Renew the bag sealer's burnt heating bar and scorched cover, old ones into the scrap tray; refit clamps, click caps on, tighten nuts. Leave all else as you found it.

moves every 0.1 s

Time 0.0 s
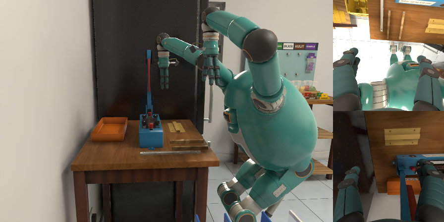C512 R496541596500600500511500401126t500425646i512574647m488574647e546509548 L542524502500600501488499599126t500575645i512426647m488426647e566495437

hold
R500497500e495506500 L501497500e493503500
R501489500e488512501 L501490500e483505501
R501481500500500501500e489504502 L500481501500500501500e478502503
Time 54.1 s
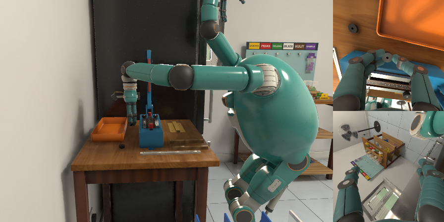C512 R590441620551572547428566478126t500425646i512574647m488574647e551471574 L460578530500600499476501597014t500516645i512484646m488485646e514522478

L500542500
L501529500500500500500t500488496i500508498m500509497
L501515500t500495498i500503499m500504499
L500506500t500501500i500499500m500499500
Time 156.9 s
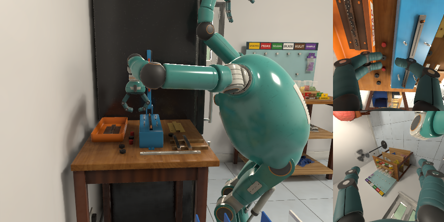C512 R601441621564571527425566503126t500425646i512574647m488574647e549471590 L466567543499600500600501509025t500522629i512480630m488480630e488519474

L548501482
L536502486
L523501491
L512501496
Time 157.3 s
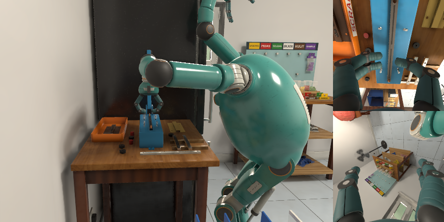C512 R601441621564571527425566503126t500425646i512574647m488574647e549471590 L480567538499600500600501510025t500522629i512480630m488480630e494517465

L505500499
hold
hold
hold
L501515500
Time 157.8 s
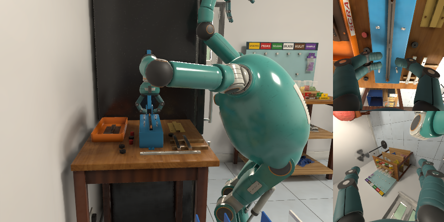C512 R601441621564571527425566503126t500425646i512574647m488574647e549471590 L481567538500600500600500510025t500522629i512480630m488480630e494516464

L502529500t500495500i500504500m500504500
L501530500i500505500m500505500
L500521500t500495500
L500511500t500497500i500505500m500505500
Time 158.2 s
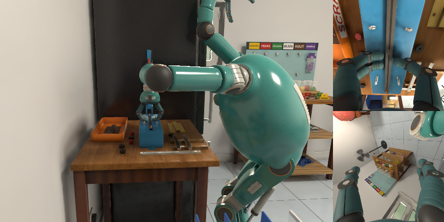C512 R601441621564571527425566503126t500425646i512574647m488574647e549471590 L481578538500600500600500510016t500517629i512484630m488484630e494521464

L501504500t500497500i500505500m500505500
Lm500505500
Lt500502500i500499500m500505500
Lt500500499i500501499m500501499
Lt500496497i500504498m500504498
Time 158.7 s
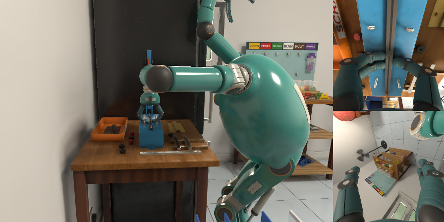C512 R601441621564571527425566503126t500425646i512574647m488574647e549471590 L481579538500600500600500510012t500516629i512486630m488488630e494521464

Lt500491495i500508496m500506496
Lt500491495
Lt500491496i500508497m500508497
Lm500508497
L500499500
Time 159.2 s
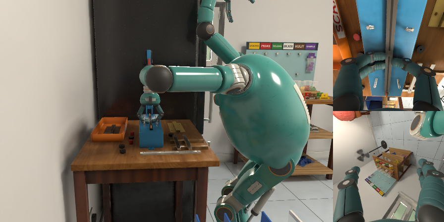C512 R601441621564571527425566503126t500425646i512574647m488574647e549471590 L481579538500600500600500510009t500514628i512488630m488488630e494521464

L500496500i500508496m500508496
L500492500
L500490500
L500489500
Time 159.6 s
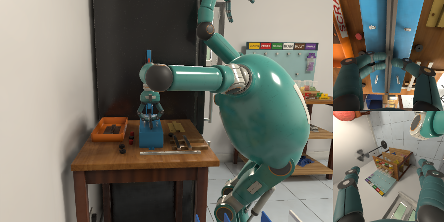C512 R601441621564571527425566503126t500425646i512574647m488574647e549471590 L481576538500600500600500510009t500514629i512488630m488488630e494520464

L500488500
L500488500
L500492500
hold
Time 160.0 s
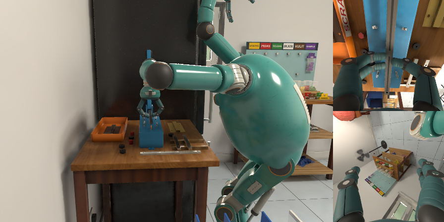C512 R601441621564571527425566503126t500425646i512574647m488574647e549471590 L481572538500600500600500510009t500514629i512488630m488488630e494519464

hold
hold
L491491499
L480482499
L465485501e495495509
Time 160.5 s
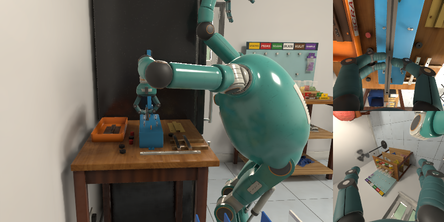C512 R601441621564572527425566503126t500425646i512574647m488574647e549471590 L475567537500600500600500510009t500514629i512488630m488488630e494518465

L453494505
L448500513
L449501521
L450501526
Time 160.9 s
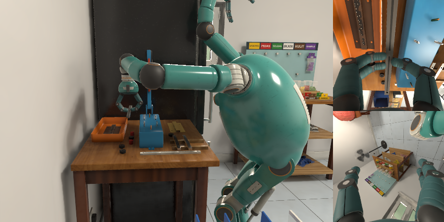C512 R601441621564572527425566503126t500425646i512574647m488574647e549471590 L453567544501600500600499510009t500514629i512488630m488488630e488520475

L451501528
L452503528499501501500
L455507527
L468520520
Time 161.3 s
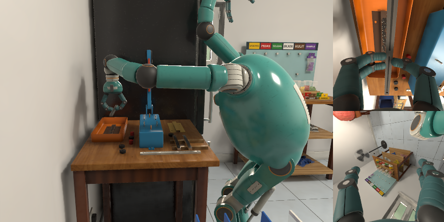C512 R601441621564571527425566503126t500425646i512574647m488574647e549471590 L434569555501600500600499509009t500514629i512488630m488488630e482522497

L483531511
L493530503
L498520500
L500510501
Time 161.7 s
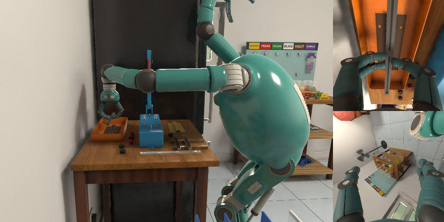C512 R601441621564571527425566503126t500425646i512574647m488574647e549471590 L431580556501600500600500509009t500514629i512488630m488488630e482527502

L501504501
hold
L500500500
hold
hold
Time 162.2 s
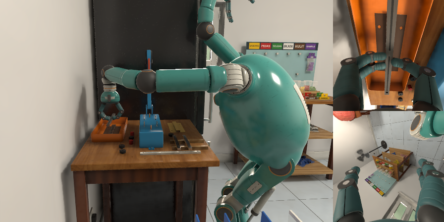C512 R601441621564571527425566503126t500425646i512574647m488574647e549471590 L431580556500600500600500509009t500514629i512488630m488488630e482527502

L500515500
L500528499
L501530498
L500521499t500494497i500506496m500506496
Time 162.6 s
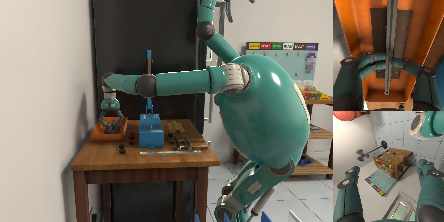C512 R601441621564571527425566503126t500425646i512574647m488574647e549471590 L431590556500600500600500509009t500514629i512488630m488488630e482531501

L500512500t500498499i500502499m500502499
Lt500501500i500499500m500499500
Lt500502500i500498500m500498500
L500501500t500503500i500496500m500497500
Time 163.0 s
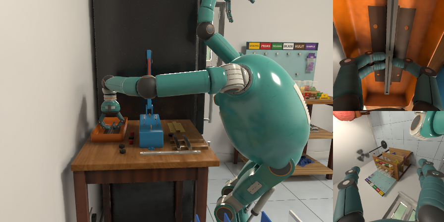C512 R601441621564572527425566503126t500425646i512574647m488574647e549471590 L431592556500600500600500509012t500516629i512486630m488486631e482533502

Lt500503500m500497500
Lt500503500m500497500
hold
hold
Li500499500m500499500
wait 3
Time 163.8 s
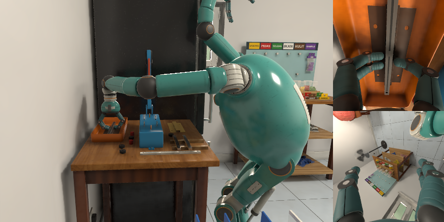C512 R601441621564571527425566503126t500425646i512574647m488574647e549471590 L431592556500600500600500509019t500519629i512483630m488483631e482533502

hold
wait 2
L500483500
L500465500
L500450500
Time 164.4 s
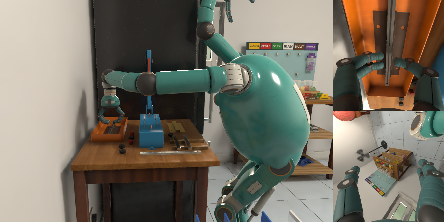C512 R601441621564571527425566503126t500425646i512574647m488574647e549471590 L431583556500600500600500509019t500519629i512483630m488483631e482529501

L504446498500497500500t500502500i500497500m500497500
L520456490500484500500
L538473480500470500500
L549489473500462500500t500501501
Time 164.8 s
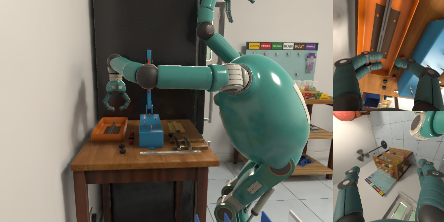C512 R601441621564571527425566503126t500425646i512574647m488574647e549471590 L442566551499600500593501538024t500521629i512480630m488480631e483521492

L553497471500459500500
L554500471500457499500e517491452
L554501472500457499500
L552501473500459499500
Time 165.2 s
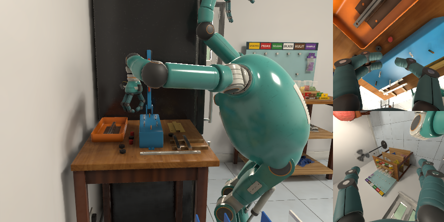C512 R601441621564571527425566503126t500425646i512574647m488574647e549471590 L465566538499600500554501584024t500521630i512480630m488480631e490518471

L548501475501463499500
L538501481501470499500
L527501487500479499500
L514501493500489498500
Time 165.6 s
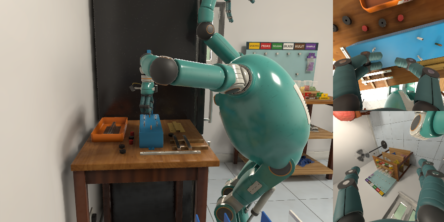C512 R601441621564571527425566503126t500425646i512574647m488574647e549471590 L480566531499600500517500598024t500521630i512480630m488480631e498514459

L504500497500496499500
L500500500
hold
B499500501
B496502510
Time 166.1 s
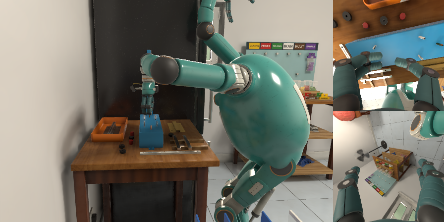C512 R601441621564571527425566503126t500425646i512574647m488574647e549471590 L480566531500600500516500599024t500521630i512480630m488480631e499514458

B489506527
B481510545
B475513557
L502499498500500500500 B472513561
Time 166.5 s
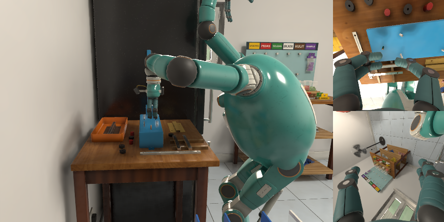C512 R598441614561571535425566494126t500425646i512574647m488574647e550471577 L489566510500600500504500600024t500521630i512480630m488480631e516514440

L501500500 B474512558
B479510548
B486507533
B494503514
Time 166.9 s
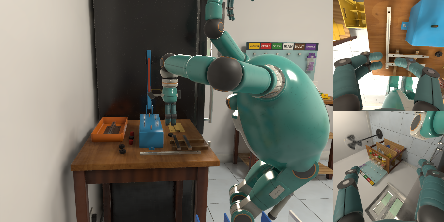C512 R597441604555571543427566484126t500425646i512574647m488574647e554471561 L504566486500600500490500599024t500521630i512480630m488480631e540514421

hold
hold
hold
hold
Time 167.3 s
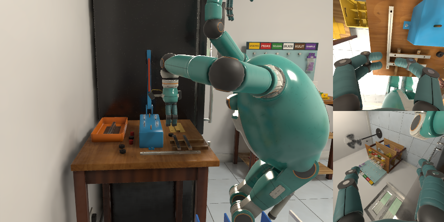C512 R596441605555571543427566483126t500425646i512574647m488574647e554471561 L503566486500600500489500599024t500521630i512480630m488480631e540514421

hold
hold
hold
L500515500
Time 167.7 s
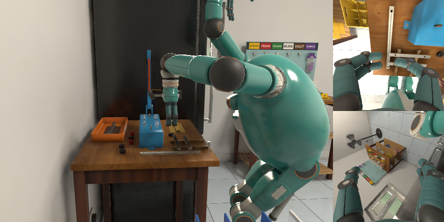C512 R596441604555571543427566483126t500425646i512574647m488574647e554471561 L504566486500600500489500599024t500521630i512480630m488480631e540514421

L499531501
L499542501
L499542501500501500500
L499533501
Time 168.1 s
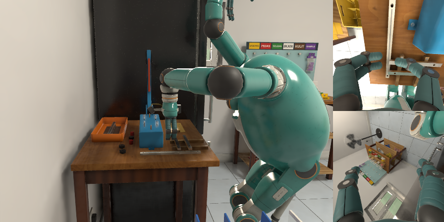C512 R596441604555572543427566483126t500425646i512574647m488574647e554471561 L503582486500600500490500599024t500521630i512480630m488480631e539520421

L499522501
L500511500
L500505500
L500501500
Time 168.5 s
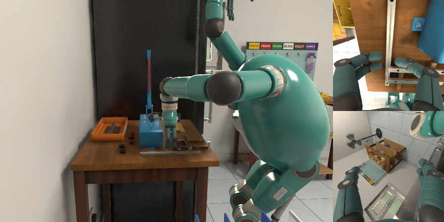C512 R596441604555572543427566483126t500425646i512574647m488574647e554471561 L503588486500600500490500600024t500521630i512480630m488480631e539523421

hold
hold
hold
L498510500
L497519499t500495500i500504500m500504500
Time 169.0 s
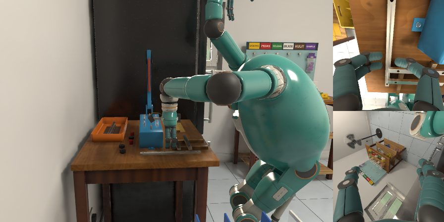C512 R596441604555572543427566483126t500425646i512574647m488574647e554471561 L503590486500600500490500600024t500521630i512480630m488480631e539524421

L498520499t500494500i500505500m500505500
L499514500m500505500
L500508500t500496500i500505500m500505500
Li500505500m500505500
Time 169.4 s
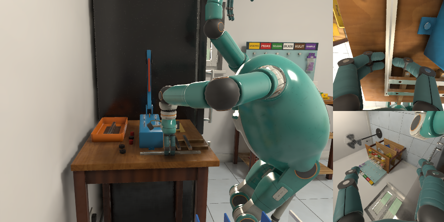C512 R596441604555571543427566483126t500425646i512574647m488574647e554471561 L502596486500600500490500600014t500516630i512485630m488485631e538527422

Lt500503500i500505500m500505500
Lt500502500i500500499m500501500
Lt500497497i500502498m500502498
Lt500492495i500504497m500504497
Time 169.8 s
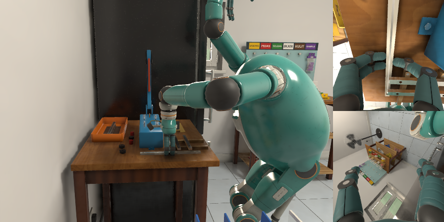C512 R596441604555571543427566483126t500425646i512574647m488574647e554471561 L502596486500600500490500600012t500517629i512487630m488488631e538527422

Lt500490494i500507496m500506496
Lt500492496
Lt500492497i500508497m500507497
hold
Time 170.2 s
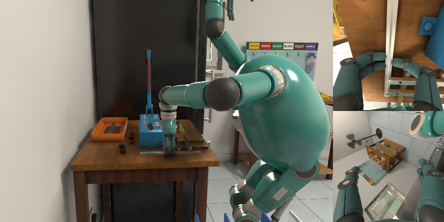C512 R596441604555571543427566483126t500425646i512574647m488574647e554471561 L502596486500600500490500600009t500514628i512488629m488488630e538527422

Lt500492496
Lm500507497
L500500498
L501498494
L501498491
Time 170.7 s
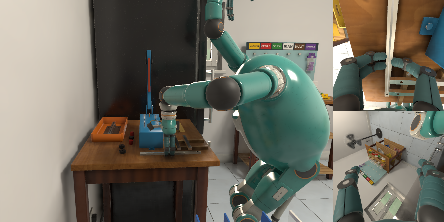C512 R596441604555571543427566483126t500425646i512574647m488574647e554471561 L502596485500600500490500600009t500514628i512488630m488488630e539526421

L501499488
L501495489
L501487495
L500474499
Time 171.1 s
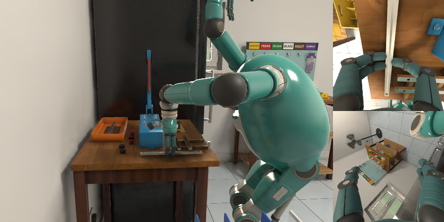C512 R596441604555571543427566483126t500425646i512574647m488574647e554471561 L503593481500600500490500599009t500514628i512488630m488488630e542523419

L499461500e502480500
L498451504500497500500
L496447510500492500500
L491458524500480500500
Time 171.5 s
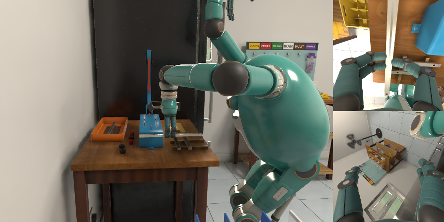C512 R596441604555571543427566483126t500425646i512574647m488574647e554471561 L502574483500600500485500599009t500514628i512488630m488488630e542516420

L483480542500466500500
L479497554500456500500
L477504558500453500500
L478504557500452500500e463508551
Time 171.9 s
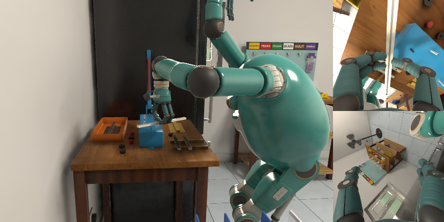C512 R596441604555571543427566483126t500425646i512574647m488574647e554471561 L493569504500600500433500574009t500514628i512488630m488488630e524521436

L478504557500452500500t500492496i500508495
L479504555500454501500
L481504550500458501500
L485503540500466501500
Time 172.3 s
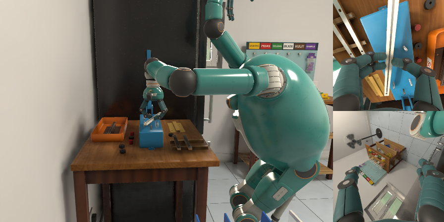C512 R596441604555571543427566483126t500425646i512574647m488574647e554471561 L485571527501600500401501516009t500514629i512488630m488488630e513523459

L489502528500476501500
L494501516500486501500
L497500507501493501500
hold
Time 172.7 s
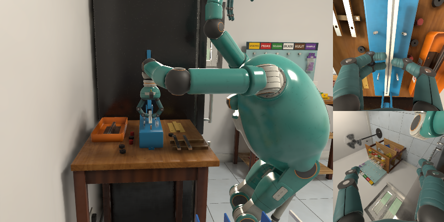C512 R596441604555571543427566483126t500425646i512574647m488574647e554471561 L481572535500600500400500491009t500514629i512489630m488488630e510524467

L500500501
L500500500500500500500
L500500500
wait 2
L501504500
